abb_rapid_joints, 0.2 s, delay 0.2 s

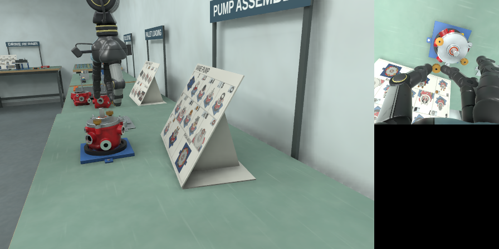R joints 30 21 8 116 -4 43 -114, 587 -222 186, 1 0 -100, -8 100 0, 19, tips 0 -22 176, 30 101 174, 0 19 178, -30 100 173. Torso joints 528. Base. Camera 437 -1064 338, 40 87 -28, 90 -42 -2
MoveAbsJ [29.7,21.3,8.0,115.6,-4.1,42.6,-114.0], vmax, fine, tool0;
g_MoveTo 18.5;
Set_thumb [0.0,-22.4,175.5];
Set_index [30.3,100.6,173.5];
Set_middle [0.0,19.4,177.7];
Set_ring [-30.3,100.5,173.3];
Set_torso [527.9];
Set_base [0.0,0.0,0.0];

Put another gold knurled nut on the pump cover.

MoveAbsJ [27.3,23.0,10.5,116.1,-5.6,40.8,-116.2], vmax, fine, tool0;
g_MoveTo 4.1;
Set_thumb [0.0,-18.8,174.0];
Set_index [30.3,100.3,173.7];
Set_middle [0.0,12.4,175.2];
Set_ring [-30.3,100.1,173.5];
Set_base [-0.2,-0.1,0.0];
